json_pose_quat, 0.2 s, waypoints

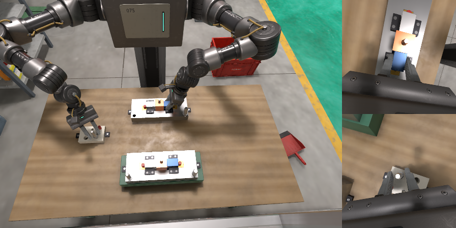R 573 -254 63, 43 25 -87, 50 -87 0, 30. L 436 85 70, -1 -36 -93, -100 1 0, 30. Camera 926 38 836, -49 7 -87, 7 100 3
{"right": {"position": [0.573, -0.254, 0.063], "rotation": [0.068, -0.933, -0.248, -0.251], "gripper": 0.030}, "left": {"position": [0.436, 0.085, 0.070], "rotation": [0.132, 0.691, -0.699, 0.128], "gripper": 0.030}}

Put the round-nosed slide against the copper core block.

{"right": {"position": [0.573, -0.254, 0.064], "rotation": [0.064, -0.933, -0.249, -0.251], "gripper": 0.000}, "left": {"position": [0.437, 0.085, 0.070], "gripper": 0.042}}
